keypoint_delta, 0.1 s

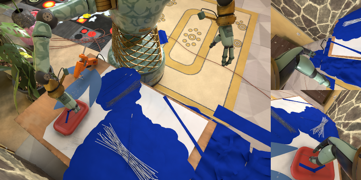R -262 716 372, 2 98 21, 65 15 -74, 7, tips 13 26 104, 13 53 105, 5 37 62. L 327 518 501, 0 100 0, -31 0 95, 81, tips 13 10 103, 18 -89 104, 3 -89 105. Camera 785, 0 84 54, 100 0 0

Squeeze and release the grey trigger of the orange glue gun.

R515490508464490528499506486t500478500i500521500 L500500500
